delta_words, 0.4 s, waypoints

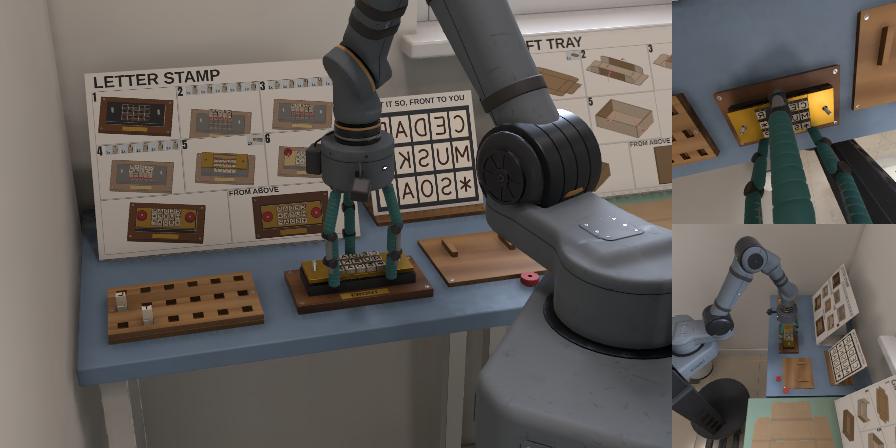R 22 616 1165, 0 100 0, 72 0 69, 81. Base. Camera 658, -1 43 91, 100 2 0

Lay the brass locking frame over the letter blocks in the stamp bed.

R right 0 tipaway 0 open 14 B500500500
